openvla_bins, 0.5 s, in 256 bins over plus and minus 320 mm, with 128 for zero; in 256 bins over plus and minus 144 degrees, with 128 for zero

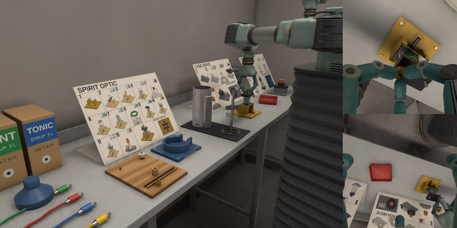R 737 -379 1396, 0 95 31, -79 20 -58, 142, tips 0 -82 147, 71 41 147, -71 41 147. L 404 -121 1381, 1 95 32, -40 -29 87, 12, tips 0 14 132, 12 -6 132, -12 -6 132. Base. Camera 458, -1 -95 -32

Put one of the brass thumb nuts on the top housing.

128 128 128 128 128 128 255 128 128 128 128 128 128 128 128 128 128 128 128 128 179 145 0 128 128 128 128 128 128 128 128 128 128 128 128
